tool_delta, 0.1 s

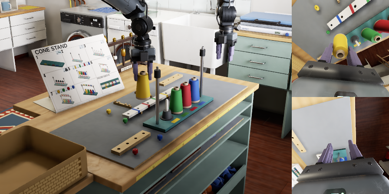R 371 555 1874, 0 100 0, 81 0 -59, 51. L -18 534 1539, 0 100 0, 99 0 16, 46. Base. Camera 742, 0 37 93, 100 1 0

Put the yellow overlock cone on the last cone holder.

R500500500 L497548491500500500495 B500500500
